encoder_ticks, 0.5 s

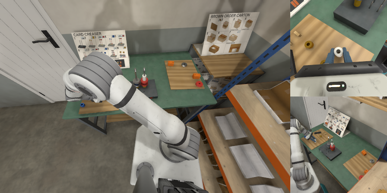R joints -72 44 93 -41 67 -45, 349 466 48, 50 -41 -76, -62 -78 1, 26. Torso joints 449. Base. Camera -8 157 646, 53 5 -85, 9 -100 0
1224,2545,3109,1582,2805,1540,26,449,0,0,2048

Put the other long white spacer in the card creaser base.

1255,2432,3155,1585,2842,1475,1,449,0,0,2048
